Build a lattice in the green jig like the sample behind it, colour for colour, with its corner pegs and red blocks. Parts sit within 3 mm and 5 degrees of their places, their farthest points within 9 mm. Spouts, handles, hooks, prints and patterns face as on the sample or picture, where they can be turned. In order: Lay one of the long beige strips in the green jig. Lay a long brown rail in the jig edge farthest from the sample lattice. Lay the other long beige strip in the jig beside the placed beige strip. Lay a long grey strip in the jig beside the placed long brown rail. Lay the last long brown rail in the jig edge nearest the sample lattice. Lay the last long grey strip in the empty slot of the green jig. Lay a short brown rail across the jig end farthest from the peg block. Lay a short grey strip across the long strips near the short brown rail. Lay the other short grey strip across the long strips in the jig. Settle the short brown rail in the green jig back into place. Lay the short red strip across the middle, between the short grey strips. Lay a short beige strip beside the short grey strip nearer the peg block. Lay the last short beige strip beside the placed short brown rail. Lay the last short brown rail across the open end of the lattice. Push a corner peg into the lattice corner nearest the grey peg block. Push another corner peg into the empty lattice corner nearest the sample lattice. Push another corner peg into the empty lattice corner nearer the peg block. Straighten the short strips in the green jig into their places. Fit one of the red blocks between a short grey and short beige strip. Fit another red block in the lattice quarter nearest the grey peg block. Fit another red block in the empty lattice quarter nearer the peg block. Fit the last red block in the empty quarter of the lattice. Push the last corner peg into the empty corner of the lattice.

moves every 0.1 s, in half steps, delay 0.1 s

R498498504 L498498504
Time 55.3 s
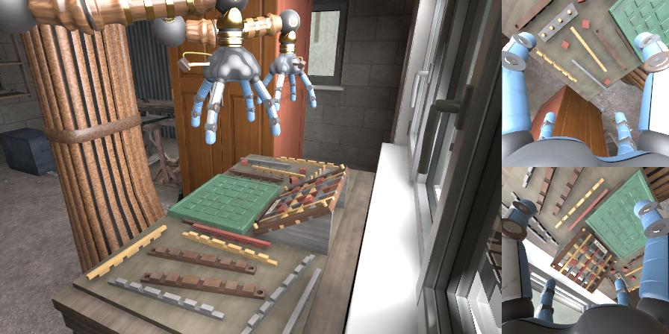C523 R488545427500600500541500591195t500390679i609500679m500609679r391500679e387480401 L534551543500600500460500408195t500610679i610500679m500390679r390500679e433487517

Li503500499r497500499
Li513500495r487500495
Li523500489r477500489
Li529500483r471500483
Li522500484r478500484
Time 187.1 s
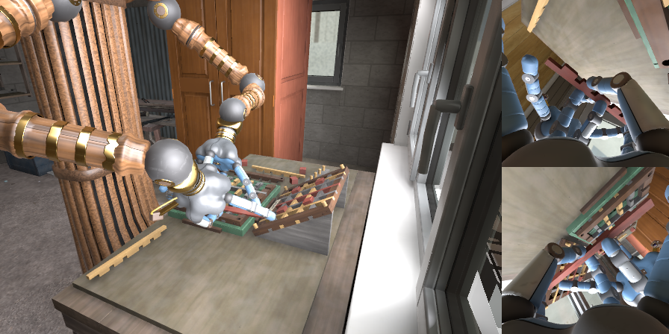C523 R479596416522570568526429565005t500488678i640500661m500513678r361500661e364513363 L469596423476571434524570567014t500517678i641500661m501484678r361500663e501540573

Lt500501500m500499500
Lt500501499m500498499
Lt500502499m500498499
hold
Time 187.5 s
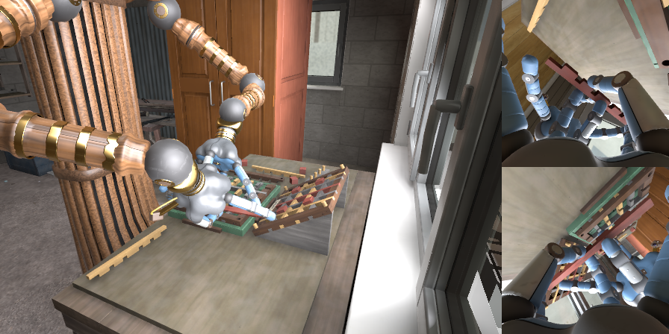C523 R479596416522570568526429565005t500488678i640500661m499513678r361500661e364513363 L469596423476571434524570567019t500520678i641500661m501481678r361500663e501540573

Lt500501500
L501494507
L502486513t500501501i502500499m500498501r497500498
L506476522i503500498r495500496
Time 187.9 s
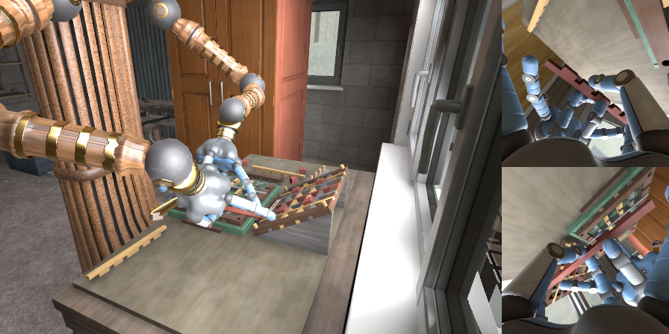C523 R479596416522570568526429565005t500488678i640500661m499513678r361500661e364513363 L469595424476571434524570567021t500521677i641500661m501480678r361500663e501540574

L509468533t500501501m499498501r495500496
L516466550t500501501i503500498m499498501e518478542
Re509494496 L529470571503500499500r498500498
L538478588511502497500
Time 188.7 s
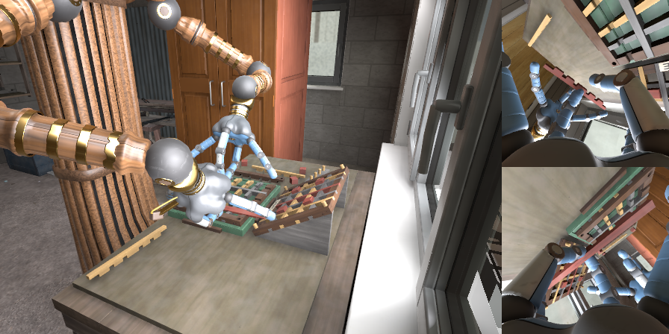C523 R478596416521571567526430566005t500488678i640500661m499513678r361500661e365511362 L481587451479580444529560575026t500523679i646500657m500477679r354500657e509527594

R484498566474504511500 L547510597533508486500e532430516
R480496582468504512500 L547516597533508486500e527438513
R477494590466502511500 L551522594533508486500e523442508
R482498595468502512500e595458493 L552522593533506486500e520446504
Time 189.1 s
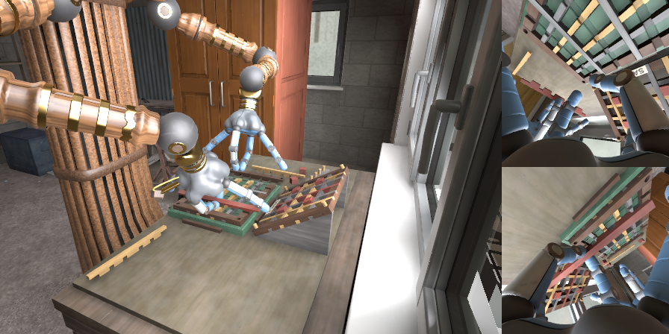C523 R475597429518583552532445577005t500488678i640500661m499513678r361500661e372498357 L491590472485593465538538584026t500523679i646500657m500477679r354500657e515513600

R488502596470504513500 L549524593534506484500e519448499
R495506596468504512500 L549524593531508485500e515454502
R508508593468504512500e643528538 L549522593531508485500e511458504
R516512596469504515500e634574560 L550524596525504488500e505468521
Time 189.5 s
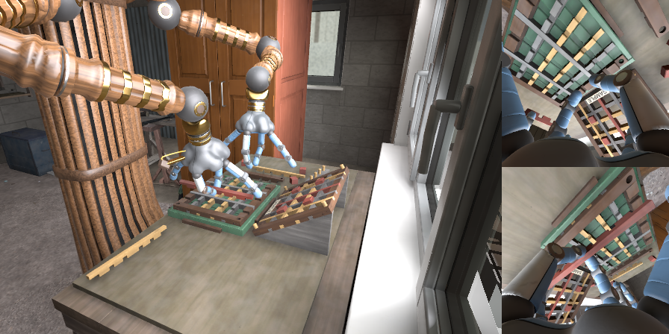C523 R472598451510596528538471588005t500488678i640500661m499513678r361500661e404495361 L504596496495599491546510588026t500523679i646500657m500477679r354500657e519500603

R521516594469504515500e619612582 L551524594513502493500e494476547
R521518594471504511500e608614594 L550524596506502497500
R519522593476504510500e598590595 L548522595
R516526578485502506500e579556580 L548524595
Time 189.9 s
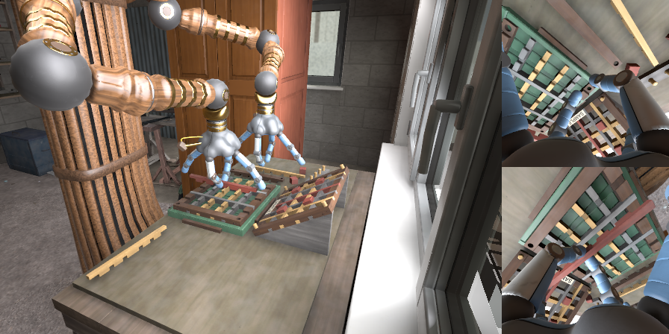C523 R476601468501600509542492590005t500488678i640500661m499513678r361500661e422513375 L514601514499600499548501588026t500523679i646500657m500477679r354500657e518496613

R509530553494500503500e548534554 L549526593
R505528528e522522530 L544534586
R500526509 L535542569
R498522499501500498500 L523544549
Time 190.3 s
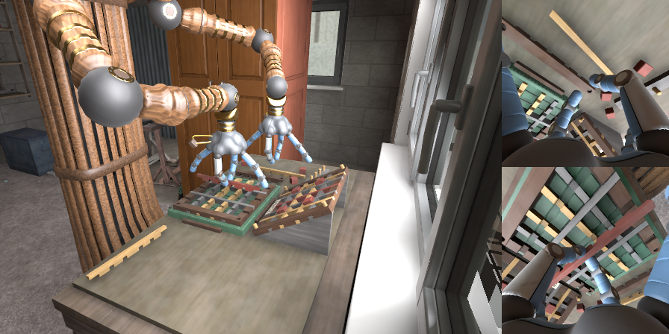C523 R479608481498600501543500590005t500488678i640500661m499513678r361500661e434522388 L525608535500600500548501587026t500523679i646500657m500477679r354500657e511494629

R498518499 L511538526
R498510499 L503526511
L499510502
R496500498
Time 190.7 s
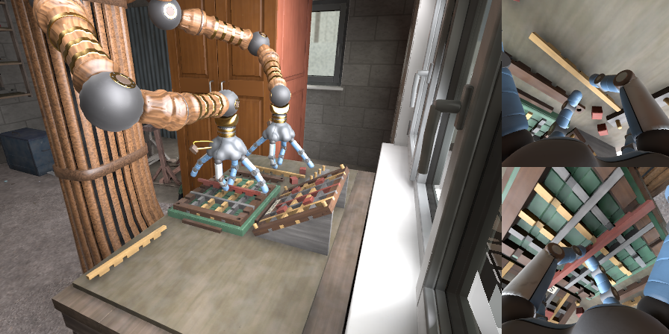C523 R479612481498600502543499590005t500488678i640500661m499513678r361500661e433524388 L528617542499600500548500588026t500523679i646500657m500477679r354500657e508498633

hold
hold
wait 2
R498498499 L497498496
hold
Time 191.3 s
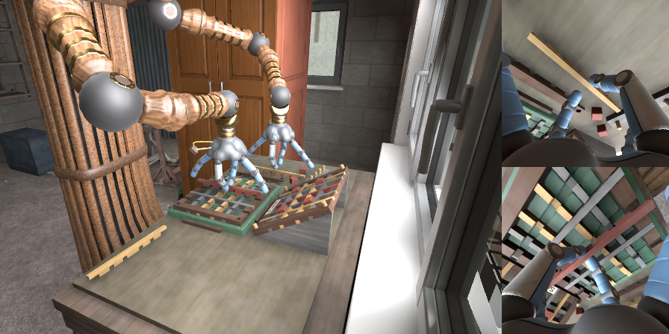C523 R479612481498600502543499590005t500488678i640500661m499513678r361500661e433524388 L528617542500600500548500588026t500523679i646500657m500477679r354500657e508498633

hold
R496498498
hold
Lt500497500m500503500
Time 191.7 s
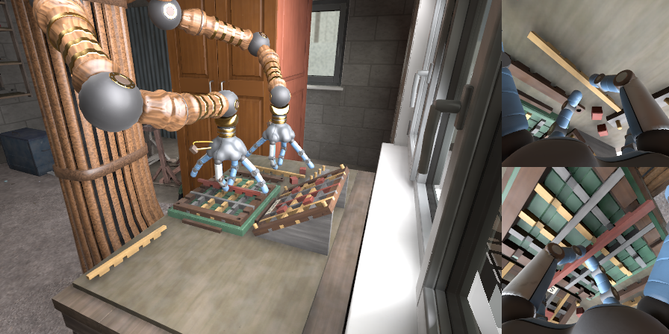C523 R479612480498600502543499590005t500488678i640500661m499513678r361500661e433524388 L528617542500600500548500588026t500523679i646500657m500477679r354500657e508498632

Lt500497498m500504498
Lt500489494i495500504m500516491r505500504
Lt500499500i500499500m500501500r501500500
Lt500493497i497500502m500510495r503500502
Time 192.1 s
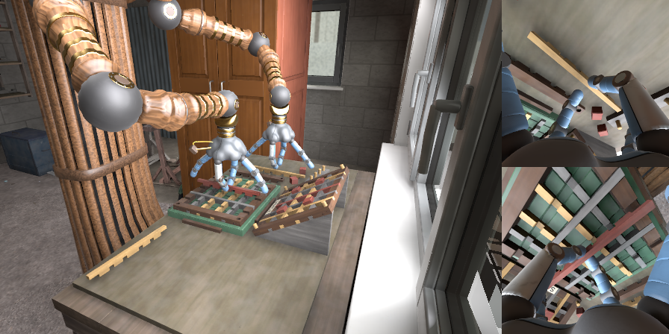C523 R479612480498600502543499590005t500488678i640500661m499513678r361500661e433524388 L528617542500600500548500588014t500518677i645500658m500484676r355500658e508498632

Lt500487492i493500505m500518488r506500505
Lt500503502i502500498m500496503r497500498
Lt500503502i503500498m500496503r498500499
Lt500506504i496500503m500491506r508500506
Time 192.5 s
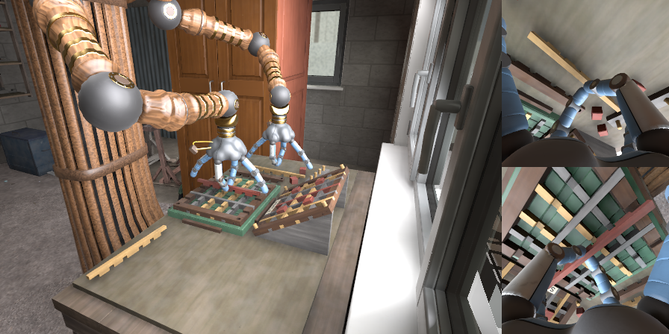C523 R479612480498600502543499590005t500488678i640500661m499513678r361500661e433524388 L528617542500600500548500588000t500511674i640500662m500493671r359500661e508498632

Li502500499m500497502r498500499
R498500499 L498500499t500495498i498500502m500507497r501500501
R499500497499498497500 L498506499t500502502i505500496m500496503r494500494
R499502497 L498514499501498498500m500495503
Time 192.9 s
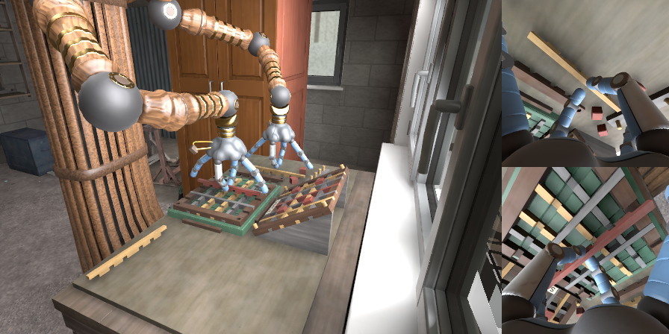C523 R479612480498600502543499590005t500488678i640500661m499513678r361500661e433524388 L528617541500600500548500588004t500513676i643500660m500489675r358500661e508499632

R499512497498498499500 L498520499
R498522499 L498522499
R497522501 L498520499r495500496
R496516500 L498516499
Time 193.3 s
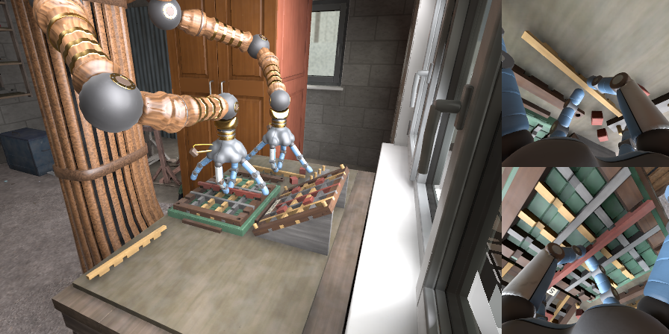C523 R479615480499600501542500591005t500488678i640500661m499513678r361500661e433525389 L528621541500600500547500588015t500517679i646500658m500483679r359500662e508501631

R496512498 L496508498
R497510496 Lr496500497
R498506499
R497504501
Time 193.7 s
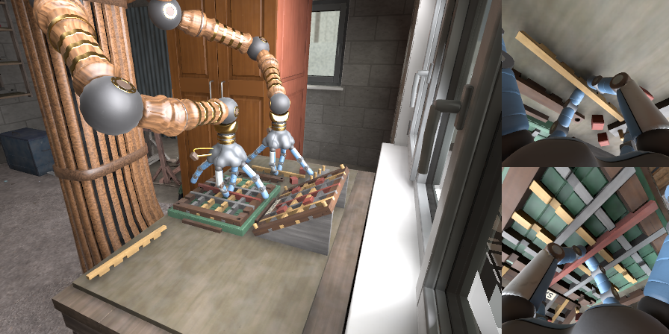C523 R479618480499600501542500591005t500489678i640500661m499513678r361500661e432526389 L528624541500600500548500588015t500518679i646500658m500483679r355500659e508503631

R496504498
hold
R498506499
R498508499
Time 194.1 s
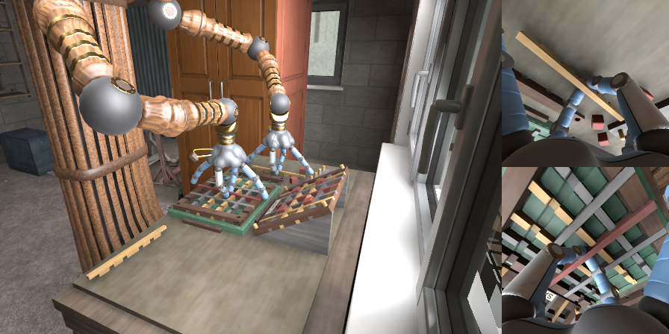C523 R479618480499600501542500591005t500489678i640500661m499513678r361500661e432526389 L528623541500600500548499588015t500518679i646500658m500483679r354500657e508503631

hold
hold
Lt500495500m500505500
hold
Lt500494500m500505500
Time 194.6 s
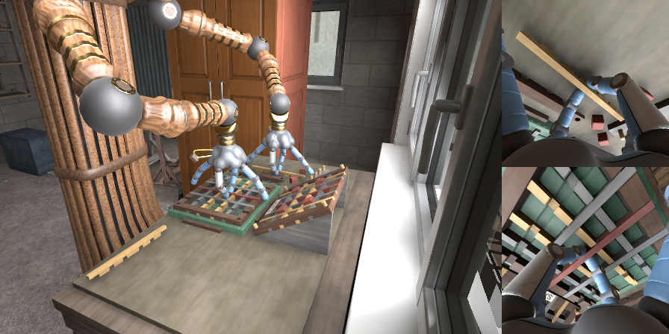C523 R479619480499600501542500591005t500489678i640500661m499513678r361500661e432526389 L528623541500600500548499588014t500517679i646500658m500483679r354500657e508503630

Lt500498499m500502499
Lt500490493i498500502m500515490r504500503
Lt500481487i495500505m500529480r507500506
Lt500475482i492500507m500536472r508500506
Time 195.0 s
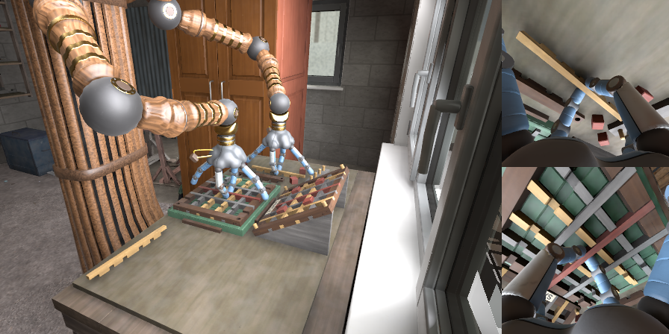C523 R479619480499600501542500591005t500489678i640500661m499513678r361500661e432526389 L528623541500600500548499588007t500513679i646500658m500486679r355500658e508503630

Li492500507m500535474r508500506
Lt500476484i492500506m500534474r508500506
Lt500477484i492500506r508500505
Li493500505r508500505
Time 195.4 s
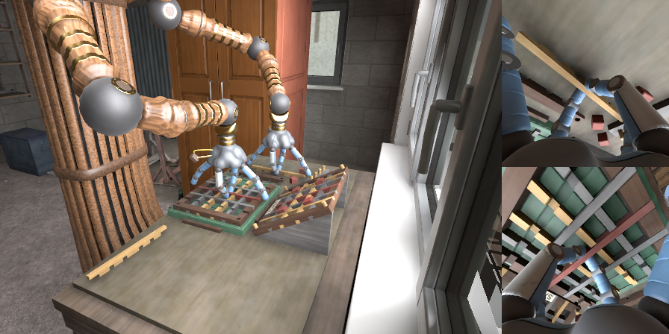C523 R479619480499600501542500591005t500489678i640500661m499513678r361500661e432526389 L528623541500600500548499588005t500512678i636500666m500487678r365500666e508503630

Li494500504r508500505
Li497500502r508500505
Li507500495r491500493
Li509500493r491500493
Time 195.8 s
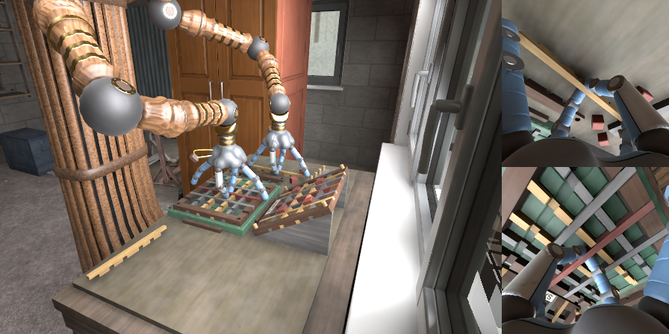C523 R479619480499600501542500591005t500489678i640500661m499513678r361500661e432526389 L528623541500600500548499588005t500512678i633500669m500487678r370500669e508503630

Lr491500493
Li505500496r493500494
Lr497500498
Li503500498
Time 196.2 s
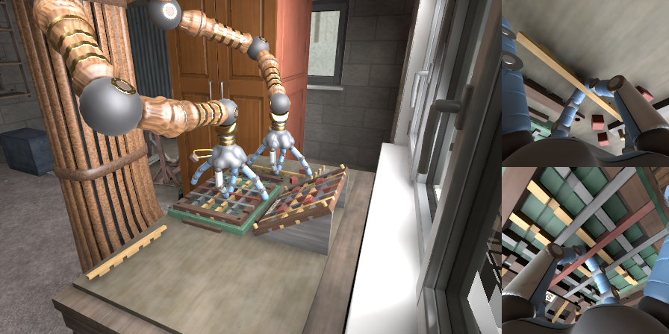C523 R479619480499600501542500591005t500489678i640500661m499513678r361500661e432526389 L528623541500600500548499588005t500512678i640500663m500487678r360500661e508503630

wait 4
Rt500513492m500481488
Rt500501500m500499500
Rt500499500m500501500
Rt500498500m500501500
Rt500498499m500502499
Rt500497500m500503500
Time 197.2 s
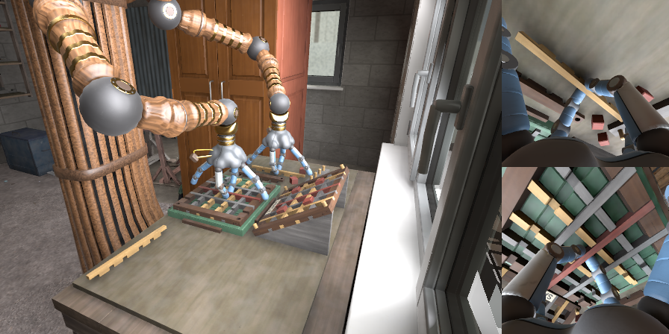C523 R479619480499600501542500591008t500487678i640500661m499514678r361500661e432526389 L528623541500600500548499588005t500512678i640500663m500487678r360500661e508503630

Rt500497500
Rt500496501m500503501
R498494499m500503501 L497490501
R498478499m500504502 L498476499
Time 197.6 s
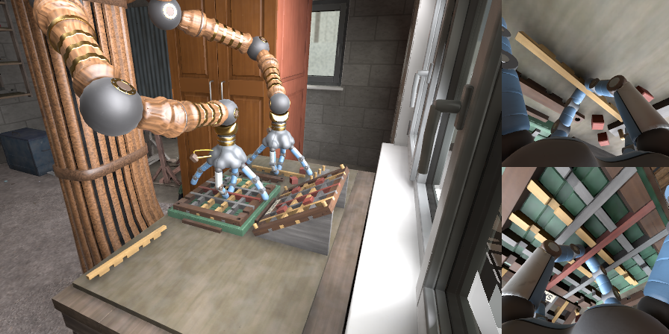C523 R479619480499600501542500591010t500485677i640500661m499515677r361500661e432526389 L528623541500600500548499588005t500512678i640500663m500487678r360500661e508503630

R495464497501498498500i501500500m500501501r499500500 L492460493
R489462491500496500500i504500498r496500498 L482446483500498500500e511472497
R478468478500486500500 L467444468e515478485
R463478459500474500500i504500498r496500498e481458460 L452454451500498500500e518492471
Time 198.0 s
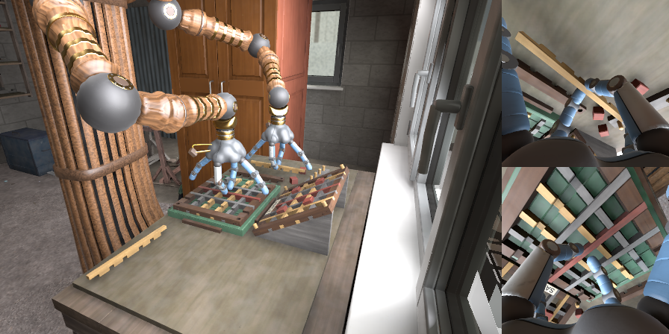C523 R478613479499600501540500591016t500483678i642500660m499518679r359500660e432524387 L527616540500600500547500588005t500512678i640500663m500487678r360500661e509499631

R451486443500468500500i501500500m501500500e469450449 L436472437e520508456
R445492438500464500500i501500499 L431488430500498500500e519522444
R443496439500462500500 L429496426e519528437
R443498439499462502500 L428498428
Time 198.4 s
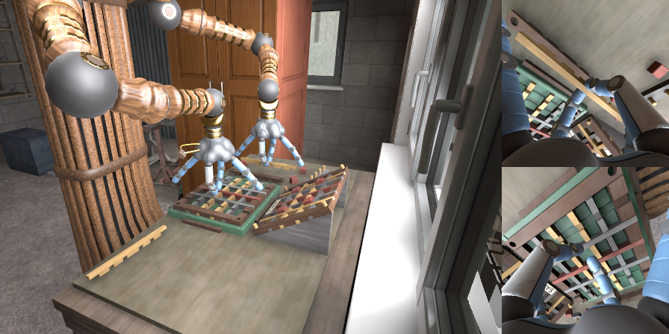C523 R469609468500600501518499598016t500483678i645500658m500518679r354500658e425514377 L515609527501600500546500589005t500512678i640500663m500487678r360500661e513499624

R443500439499464502500 L430500429500498500500
R444500440499464502500 L428500428
R444498440499464502500 L432502433500498500500
R444498440500464500500 L439508441
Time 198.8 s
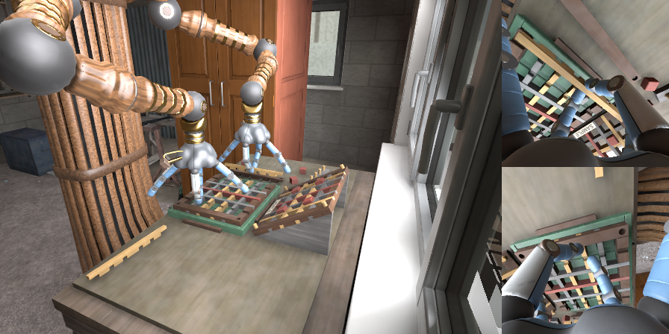C523 R457609455500600500489500599016t500483678i645500657m500518679r354500658e415502367 L499609511501600500544499590005t500512678i640500663m500487678r360500661e516507608

R443500441500464500500 L453514456e501526444
R443500441499462502500 L473518474e499518465
R443498441499462502500 L487516491499500502500e497512485
R445498442499464502500e457436479
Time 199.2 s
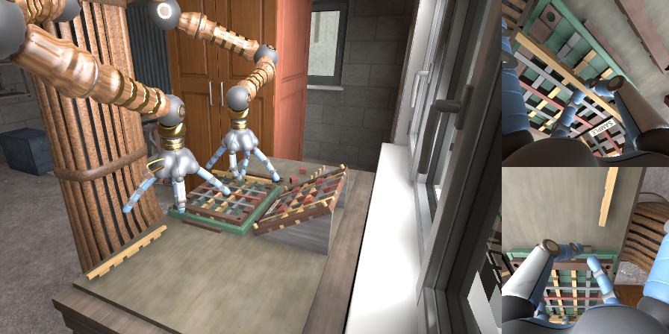C523 R445610441500600500461500592016t500483678i646500657m500518679r355500658e404488360 L489612501501600501544499590005t500512678i640500663m500487678r360500661e516513596

R445498442499464502500e432458478
R444498440500464500500e407478483 L499498502
R443500441500464500500e394486485
R442502440499464502500e399488492
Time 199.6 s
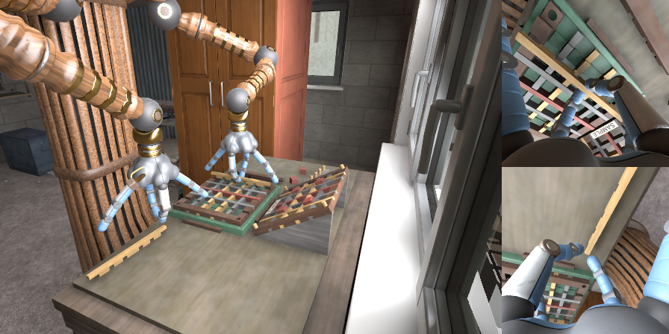C523 R433609427500600500437500578016t500483678i646500657m500518679r355500658e388479355 L489613500500600501544500590005t500512678i640500663m500487678r360500661e516513596

R447508443500464500500e402492499
R451516448500466500500e407502503
R462524461500474500500e421518507
R479530479500484500500e441542511
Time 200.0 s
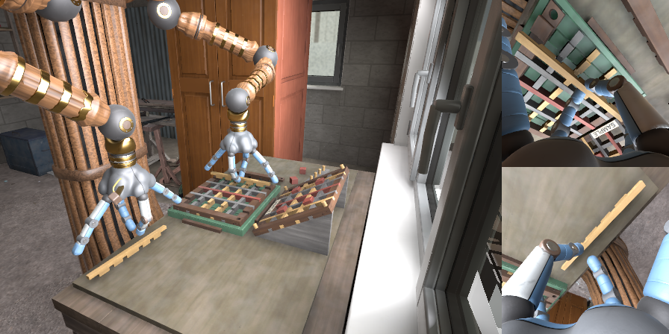C523 R421611414500600500418500557016t500483678i646500657m500518679r355500658e365477354 L489613500500600500544500590005t500512678i640500663m500487678r360500661e516513596

R491524495e467542509
Re493522505
hold
hold
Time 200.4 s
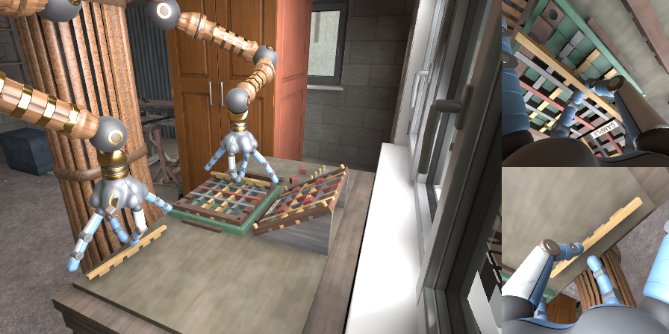C523 R418616411500600501414500551016t500483678i646500657m500518679r355500658e356483356 L489613500500600501544500590005t500512678i640500663m500487678r360500661e516513596

R499498502
hold
hold
L500498504
hold
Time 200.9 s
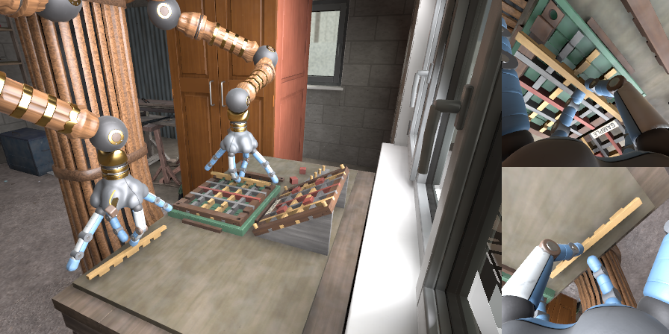C523 R418616411500600501414500552016t500483678i646500657m500518679r355500658e356483356 L489613500500600501544500590005t500512678i640500663m500487678r360500661e516513596

hold
L498500504
hold
R499500502
R501506503e498516504 L499502502501498498500
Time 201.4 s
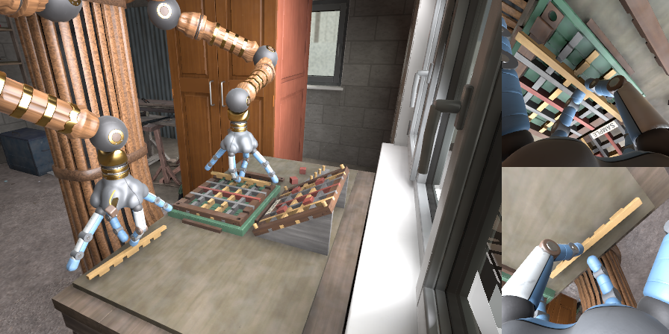C523 R419616411500600501414500552016t500483678i646500657m500518679r355500658e356483356 L489613501500600501544500590005t500512678i640500663m500487678r360500661e516513597

R503514504497500501500e490534506 L497506501
R501520503e486540508 L497510501
R499522502e486536508 L499512502
R499522502e492528507 L499514502
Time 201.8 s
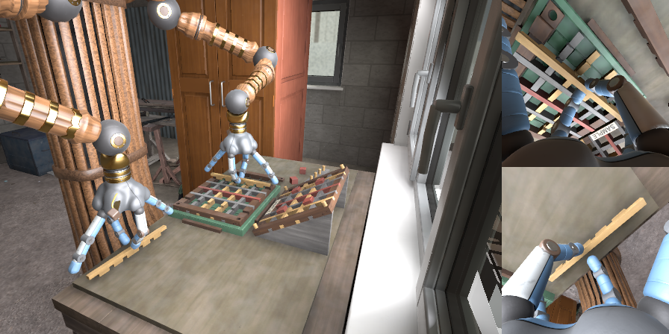C523 R419619411500600500414500552016t500483678i646500657m500518679r355500658e354489357 L489614500501600501543499590005t500512678i640500663m500487678r360500661e515514596

R501518503 L499516502
R501510503 L501514503
R499502502 L501514503
L498508504
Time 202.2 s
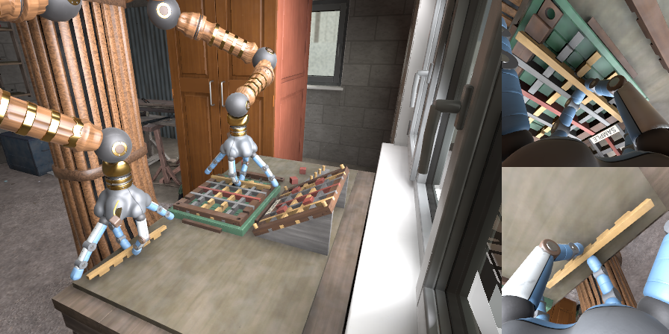C523 R419623411500600499414500552016t500483678i646500657m500518679r355500658e353493358 L489617500501600501543499590005t500512678i640500663m500487678r360500661e515515595

L497502505
L498502504
L497502501
L499502502
